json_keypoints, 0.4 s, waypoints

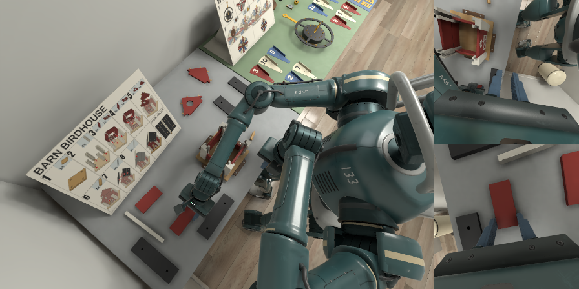R 474 201 17, 17 38 -91, 91 -42 0, 44. L 269 40 233, 0 0 -100, -91 41 0, 20. Base. Camera 443 249 819, -1 -38 -92, -97 -21 10
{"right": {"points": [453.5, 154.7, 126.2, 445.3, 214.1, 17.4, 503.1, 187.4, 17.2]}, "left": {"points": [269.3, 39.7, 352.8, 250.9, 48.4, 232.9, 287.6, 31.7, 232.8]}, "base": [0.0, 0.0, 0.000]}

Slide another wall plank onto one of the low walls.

{"right": {"points": [460.7, 141.5, 168.9, 456.8, 198.8, 60.2, 505.6, 176.3, 59.9]}, "left": {"points": [295.4, 54.5, 354.2, 275.9, 52.3, 233.4, 315.7, 25.3, 237.1]}}
